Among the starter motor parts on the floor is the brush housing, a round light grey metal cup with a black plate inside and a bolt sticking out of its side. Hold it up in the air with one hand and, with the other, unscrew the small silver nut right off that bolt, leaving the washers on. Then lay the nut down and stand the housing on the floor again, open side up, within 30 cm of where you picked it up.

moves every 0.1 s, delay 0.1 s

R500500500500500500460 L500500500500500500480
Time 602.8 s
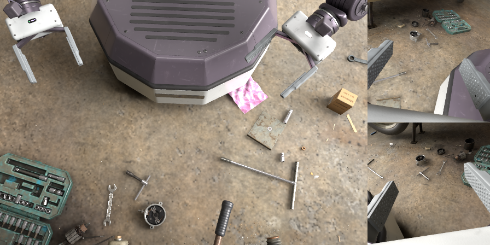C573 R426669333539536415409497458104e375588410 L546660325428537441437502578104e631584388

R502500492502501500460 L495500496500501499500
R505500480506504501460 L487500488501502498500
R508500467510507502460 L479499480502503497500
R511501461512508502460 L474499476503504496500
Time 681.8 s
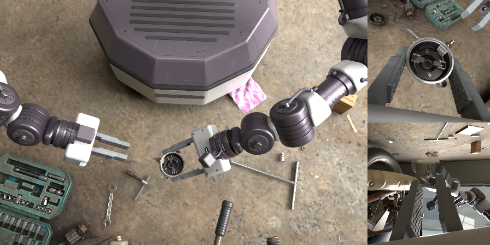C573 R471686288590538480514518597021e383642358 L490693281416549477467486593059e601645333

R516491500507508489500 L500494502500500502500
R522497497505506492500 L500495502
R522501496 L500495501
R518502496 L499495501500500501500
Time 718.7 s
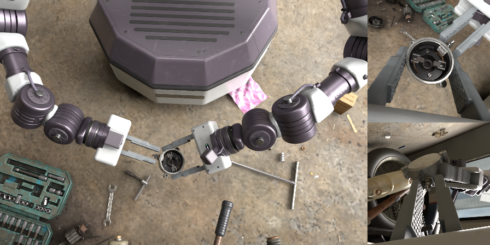C573 R489685285592526472533481592019e395654360 L490689282415547477467485593059e602645334

R500499500550514484500
R500499500550514484500
R501499501551514484500
R500499500551514485500
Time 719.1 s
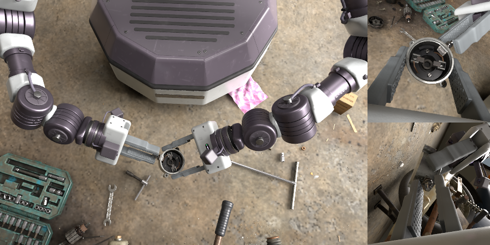C573 R488685285592526472537420548019e399658362 L490689282415547477467485593059e602645334

R500499500550514485500
R500500500550514485500
R501500501548514485500
R500499500530509491500
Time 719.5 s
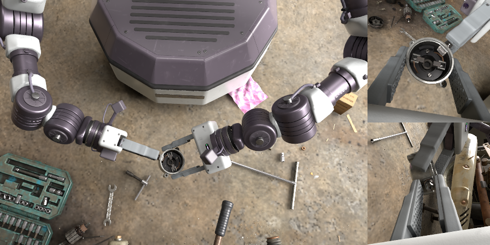C573 R489685285592526472519405475019e403661363 L490689282415547477467485593059e602645334

R500499500512503496500
hold
hold
hold
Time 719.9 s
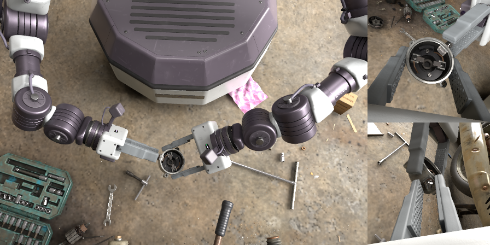C573 R489685285593526472508415448019e405662363 L490689282415547477467485593059e602645334

R500499500499500501481
hold
hold
hold
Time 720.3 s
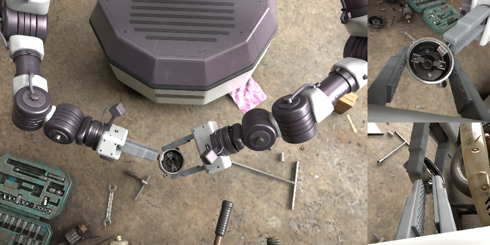C573 R489685285592526472509414449010e405662363 L490689282415547477467485593059e602645334

hold
hold
R500499501496499501500
R499499501489497503500
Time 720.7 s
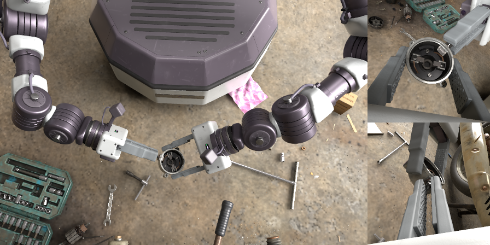C573 R489685285592526472509414450009e405662363 L490689282415547477467485593059e602645334

R499499501477494507500
R499499500463489511500
R499499500453487514500
R499499501450486516500
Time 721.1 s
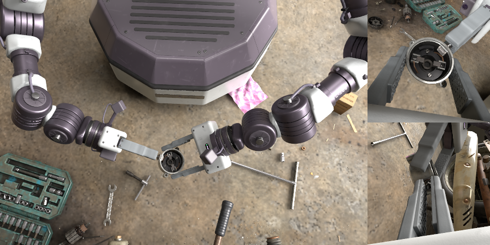C573 R488685285593526472523403488009e403661363 L490689282415547477467485593059e602645333

R499499501449486516500
R500499501450486516500
R500499500449485516500
R500498501450485515500
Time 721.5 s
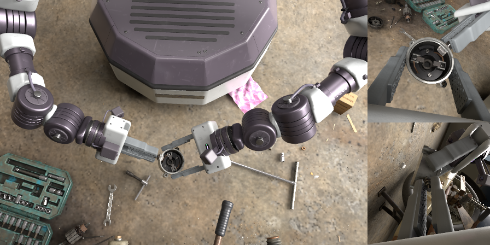C573 R488686285592526471539428558009e399658362 L490689282414547477467485593059e602645334

R500498501449485515500
R500499501449486515500
R500498501449486516500
R500498501449486516500
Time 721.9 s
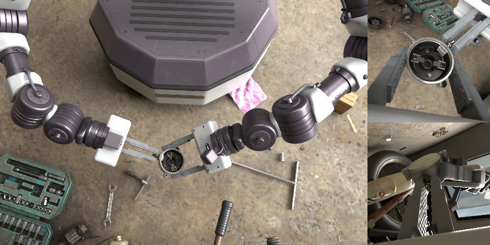C573 R488686285592526472531495595009e395654360 L490689282414546477467485593059e602645334

R500498501449485515500
R500498501449485515500
R500499501450485516500
R500498501449485516500
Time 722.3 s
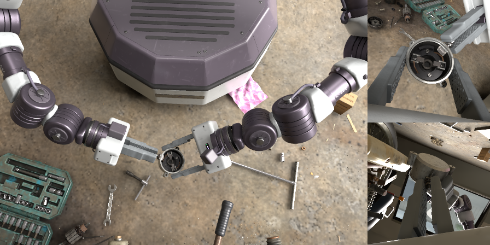C573 R488685285592526472505565576009e392651358 L490689283414546477467485593059e602645334

R500498502449486515500
R500499502449486515500
R500499502449485516500
R500499501450485516500
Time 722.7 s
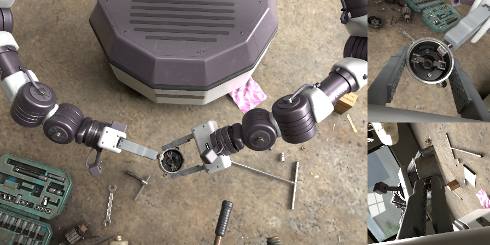C573 R488685285592526471477596513009e389648356 L490689283414547478467485593059e602645334

R500499502449485516500
R500499502449485516500
R500499502449485515500
R500499501450485515500
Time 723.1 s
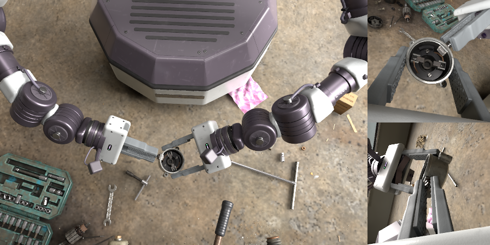C573 R488685285592526472462572442009e387644354 L490689283414547478467485593059e602645334

R500500501450486516500
R500499501450486516500
R500500501460488512500
R500499501479493507500
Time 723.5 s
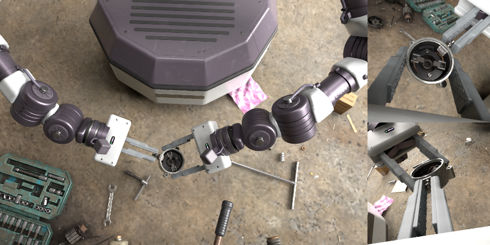C573 R488685285592526472469507405009e386641352 L490690282415547477467485593059e602645334

R500500501494498502500
hold
hold
R500499501500500500510
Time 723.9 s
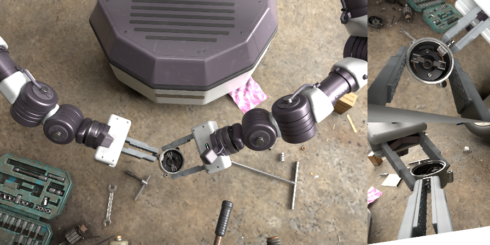C573 R488685285592526472472496404009e386640351 L490690282415547477467485593059e602645334

hold
hold
hold
R500499500501500500500
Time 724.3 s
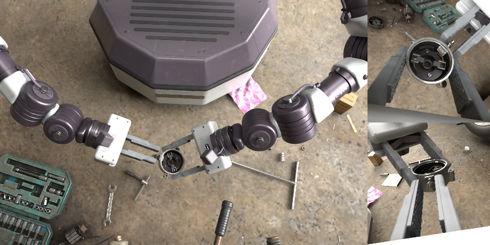C573 R488685285592526472472496404019e385640351 L490689282415547477467485593059e602645333

R500499500507502498500
R500499500516505495500
R500500500530509491500
R500500500543512487500
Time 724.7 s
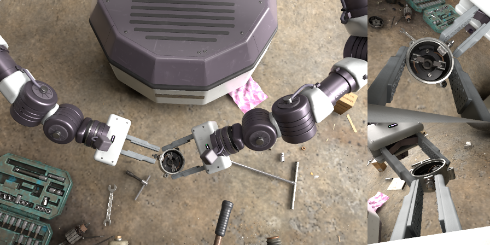C573 R488685285592526472468513406019e386641352 L490689282415547477467485593059e602645334

R500499500548513485500
R501499501550514484500
R501499501551514484500
R500500500551514485500
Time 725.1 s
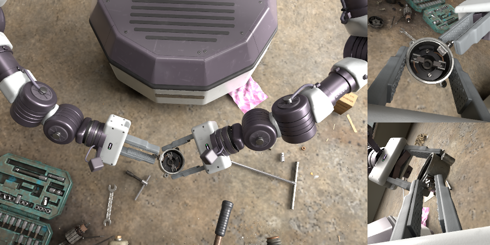C573 R488685285593526472463575445019e387644354 L490689282415547477467485593059e602645334

R500499499550514485500
R500499500551515485500
R500499501551515484500
R500499501551514484500
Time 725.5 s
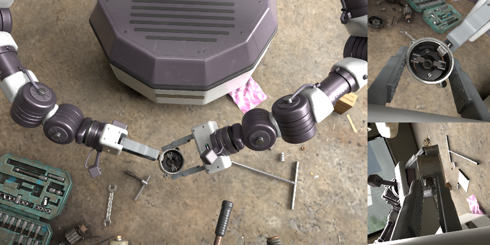C573 R488685285592526472478596516019e389647356 L490689282415547477467485593059e602645334

R500500500551514484500e505506502
R501499500551514485500
R501499500550514485500
R500499500550514484500
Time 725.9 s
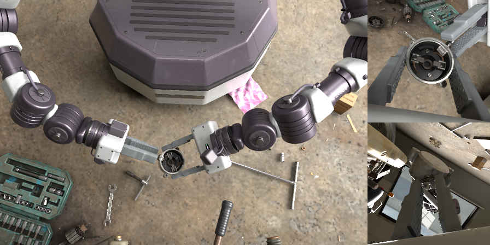C573 R488685285592526472506562579019e391650358 L490689282415547477467485593059e602645334

R500500500550514484500
R500499500551514484500
R500499500551514485500
R500499500551514485500
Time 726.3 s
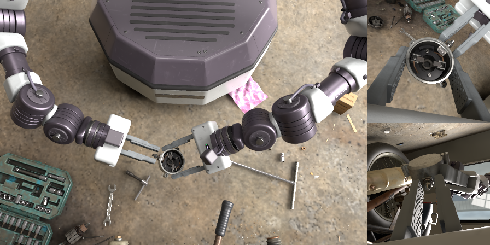C573 R488685285593526472531491595019e394654360 L490689282415547477467485593059e602645333

R500499500551515485500
R500500500551515484500
R500499500550514484500
R500500501551514484500
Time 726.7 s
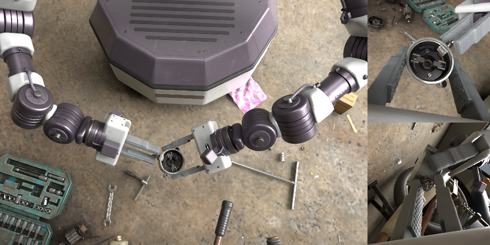C573 R488685285592526472538426555019e398657362 L490689282415547477467485593059e602645333

R501499501551514485500
R501499500550514485500
R500499500549514485500
R500499500547513485500
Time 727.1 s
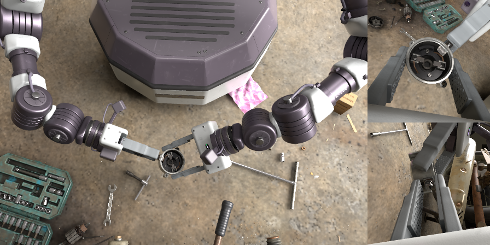C573 R488685285592526472523404484019e402660363 L490689282415547477467485593059e602645334

R500499500530509490500
R500499500513504496500
hold
hold
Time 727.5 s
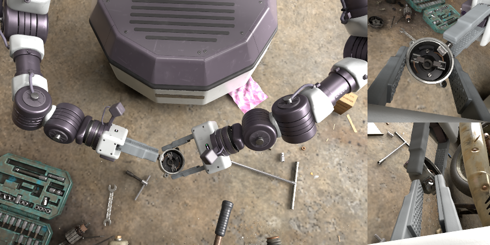C573 R488685285592526472508415448019e405662363 L490689282415547477467485593059e602645333

hold
R500499500499500500481
hold
hold
hold
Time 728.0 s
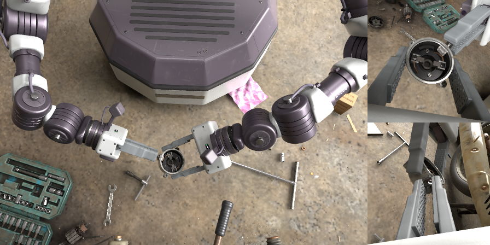C573 R488685285592526472508414449010e405662363 L490689282415547477467485593059e602645334

hold
hold
R500500501496499502500
R499499501489497504500
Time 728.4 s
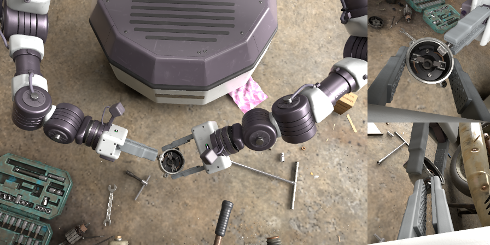C573 R488685285592526472508414449009e405662363 L490689282415547477467485593059e602645334

R499499501477493507500
R499499500463489511500
R499499500453486515500
R499499500449486516500
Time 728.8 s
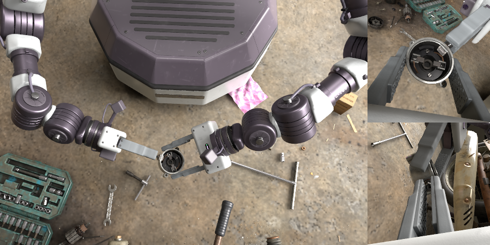C573 R488685285592526472523404488009e403661363 L490689282415547477467485593059e602645334

R500499500449486516500
R500499501449486516500
R500498501449486515500
R500498501450485515500
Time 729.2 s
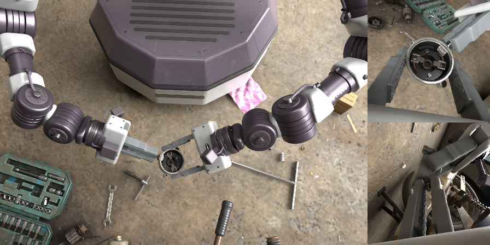C573 R488685285592526471538428558009e399658362 L490689282414546477467485593059e602645334

R500498500449485516500
R500498500449486516500
R500499501449486515500
R500499501449485515500
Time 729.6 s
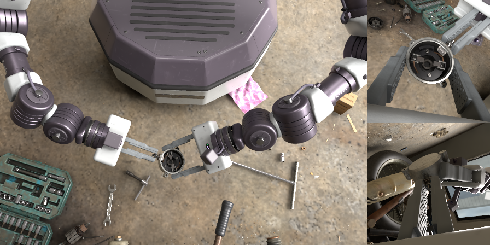C573 R488685285592526471531495595009e395654360 L490689282414546477467485593059e602645334

R500498501449485516500
R500498501449485516500
R500498502450486515500
R500498501450486515500
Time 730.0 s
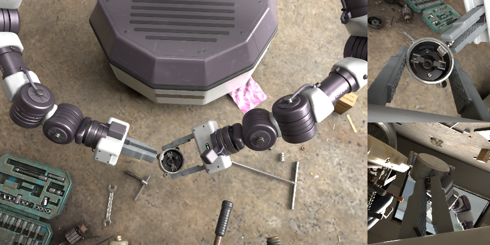C573 R488685285592526472505565576009e392651358 L490689283414546477467485593059e602645334

R500498501449485515500
R500499501449485516500
R500499502449485516500
R500499502449485516500
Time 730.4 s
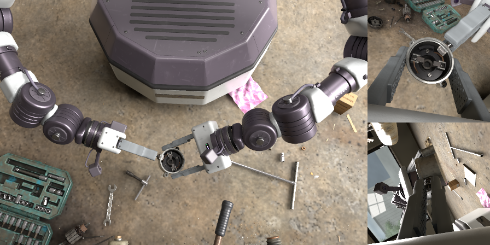C573 R488685285592526472477596513009e389648356 L490689283414547478467485593059e602645334

R500499502449485515500
R500499502449485515500
R500499501449485516500
R500499501450486516500
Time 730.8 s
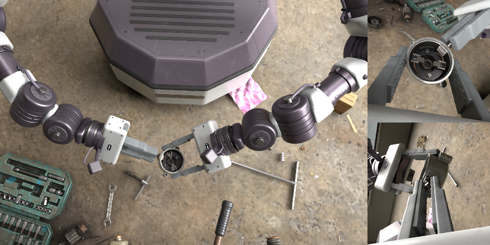C573 R488685285592526472462572442009e387644354 L490690283414547478467485593059e602645334

R500500501449486516500
R500500501450485515500
R500500501460488513500
R500500501479494507500
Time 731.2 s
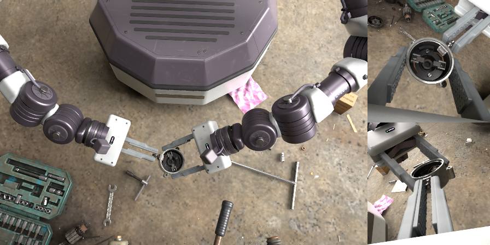C573 R488685285593526472470507405009e386641352 L490690282415547477467485593059e602645334

hold
hold
hold
R500499501500500500510
hold
